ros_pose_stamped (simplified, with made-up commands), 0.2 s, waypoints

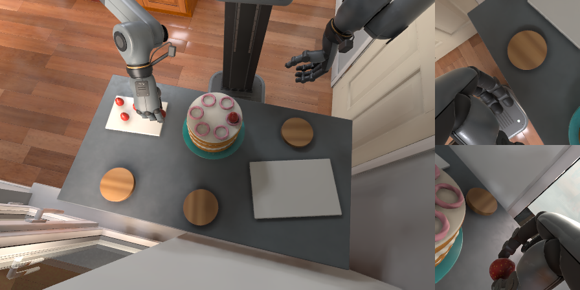R 549 -253 1004, -1 0 -100, 98 17 -1, 14, tips 16 23 124, 25 64 125, 6 44 66, -13 42 59. L 396 146 1068, 1 -74 -67, 1 -67 74, 51, tips 17 -13 123, 27 -80 124, 6 -81 124, -16 -80 121. Base. Camera 841 -39 1614, -32 -4 -95, -11 99 0
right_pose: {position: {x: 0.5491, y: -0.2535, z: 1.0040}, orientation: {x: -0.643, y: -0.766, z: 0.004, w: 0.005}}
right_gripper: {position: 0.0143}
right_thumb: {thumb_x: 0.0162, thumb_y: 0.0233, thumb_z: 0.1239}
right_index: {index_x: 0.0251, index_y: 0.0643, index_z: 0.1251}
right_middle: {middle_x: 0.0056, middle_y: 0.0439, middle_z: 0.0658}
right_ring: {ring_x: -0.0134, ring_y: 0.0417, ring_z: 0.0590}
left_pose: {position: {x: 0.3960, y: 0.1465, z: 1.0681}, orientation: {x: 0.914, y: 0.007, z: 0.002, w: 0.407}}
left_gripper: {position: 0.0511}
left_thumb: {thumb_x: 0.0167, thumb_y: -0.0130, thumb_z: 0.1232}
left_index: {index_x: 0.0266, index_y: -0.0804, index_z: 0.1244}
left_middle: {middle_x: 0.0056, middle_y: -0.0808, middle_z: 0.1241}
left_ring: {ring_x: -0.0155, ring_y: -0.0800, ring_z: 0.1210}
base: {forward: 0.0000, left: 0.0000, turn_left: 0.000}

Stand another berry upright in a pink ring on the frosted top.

right_pose: {position: {x: 0.5581, y: -0.2075, z: 1.0273}, orientation: {x: -0.643, y: -0.766, z: 0.003, w: 0.005}}
right_gripper: {position: 0.0000}
right_thumb: {thumb_x: 0.0175, thumb_y: 0.0308, thumb_z: 0.1227}
right_index: {index_x: 0.0242, index_y: 0.0575, index_z: 0.1233}
right_middle: {middle_x: 0.0056, middle_y: 0.0439, middle_z: 0.0657}
right_ring: {ring_x: -0.0133, ring_y: 0.0412, ring_z: 0.0592}
left_pose: {position: {x: 0.3961, y: 0.1466, z: 1.0680}, orientation: {x: 0.913, y: 0.007, z: 0.002, w: 0.407}}
left_gripper: {position: 0.0512}
left_thumb: {thumb_x: 0.0168, thumb_y: -0.0130, thumb_z: 0.1232}
left_index: {index_x: 0.0269, index_y: -0.0810, index_z: 0.1244}
left_ring: {ring_x: -0.0151, ring_y: -0.0802, ring_z: 0.1210}
base: {forward: -0.0001, left: 0.0000, turn_left: 0.000}
